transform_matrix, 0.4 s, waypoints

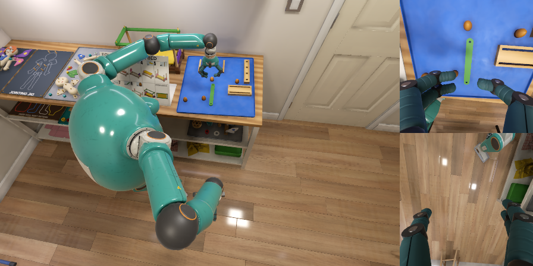R 112 -456 64, 1 1 -100, 64 77 1, 126, tips 0 -75 146, 12 74 147, -12 74 147. L 582 61 150, 0 -1 -100, 68 -73 0, 34, tips 0 26 129, 12 -25 130, -12 -25 130. Base. Camera -30 -603 1024, 30 41 -86, 75 -66 -5
right matrix: -0.766 0.643 0.007 0.112 0.643 0.766 0.009 -0.456 0.000 0.011 -1.000 0.064; gripper: 0.126; thumb: 0.000 -0.075 0.146; index: 0.012 0.074 0.147; middle: -0.012 0.074 0.147
left matrix: 0.733 0.680 0.000 0.582 0.680 -0.733 -0.006 0.061 -0.004 0.004 -1.000 0.150; gripper: 0.034; thumb: 0.000 0.026 0.129; index: 0.012 -0.025 0.130; middle: -0.012 -0.025 0.130
base: 0.000 0.000 0.000

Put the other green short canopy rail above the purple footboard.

left matrix: 0.731 0.682 0.002 0.582 0.682 -0.731 -0.009 0.047 -0.004 0.008 -1.000 0.035; thumb: 0.000 0.027 0.129
